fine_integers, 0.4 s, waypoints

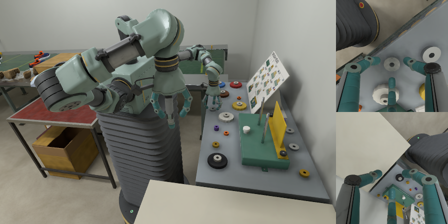R 380 -357 404, 0 0 -100, -34 94 0, 52, tips 0 -34 146, 30 17 146, -29 17 146. L 355 320 33, -1 0 -100, -4 100 0, 60, tips 0 37 147, 33 -19 147, -33 -19 147. Base. Camera 590 -799 736, -38 75 -54, 92 39 -10
37993,-35695,40378,5477,-30912,12,5153,0,-3380,14642,2960,1682,14630,-2905,1657,14628,35547,32044,3272,660,-31322,-35,5950,0,3745,14706,3295,-1877,14679,-3279,-1899,14690,0,0,0

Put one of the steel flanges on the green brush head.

38006,-35685,40373,5475,-30911,10,5141,0,-3317,14674,2926,1638,14635,-2934,1663,14635,35532,32100,1432,659,-31332,-14,3525,0,2619,14661,2278,-1360,14634,-2262,-1331,14646,-14,-2,0
